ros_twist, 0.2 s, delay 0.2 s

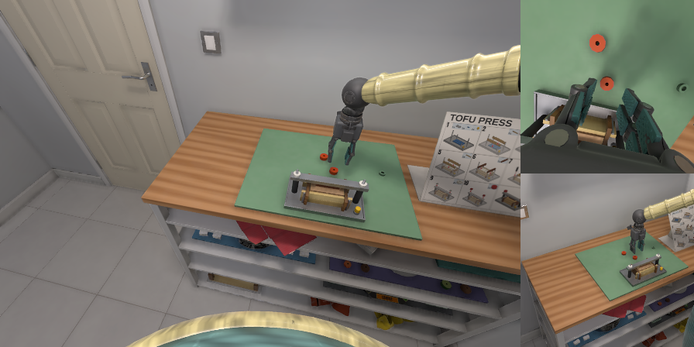R 786 -247 102, -1 0 -100, -20 -98 0, 46. Base. Camera 133 3 640, 71 3 -70, 5 -100 0

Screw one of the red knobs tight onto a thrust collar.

twist: {linear: {x: 0.000, y: -0.001, z: -0.034}, angular: {x: 0.00, y: 0.01, z: 0.03}}
gripper: {position: 0.046}
cmd_vel: {linear: {x: 0.000, y: 0.000}, angular: {z: 0.00}}
